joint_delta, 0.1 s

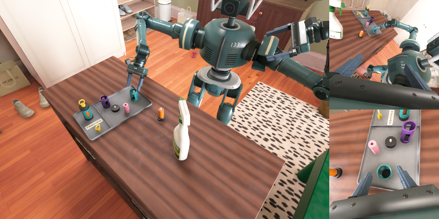R joints 24 97 -29 128 -113 55 47, 432 -387 97, 58 -1 -81, -3 -100 -1, 64. L joints 80 61 -13 113 -39 96 19, 266 206 424, 3 -84 -54, -89 -28 37, 110. Torso joints 428. Base. Camera 1061 152 800, -59 -31 -75, -47 88 0

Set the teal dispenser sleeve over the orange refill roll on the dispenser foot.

R501501499501501500500503 B500500500
